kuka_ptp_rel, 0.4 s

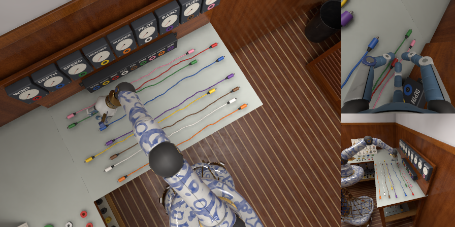R joints -13 56 -10 72 62 54 -46, 672 235 927, 16 64 -75, 94 15 32, 18, tips 0 -17 147, 15 9 147, -15 9 147. Torso joints 562. Base. Camera 342 50 2018, 16 -9 -98, -50 -87 0

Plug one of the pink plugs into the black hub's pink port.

PTP_REL {A1 3.35, A2 12.48, A3 6.48, A4 -14.68, A5 6.58, A6 -0.06, A7 -3.04}
GRIP(18.4)
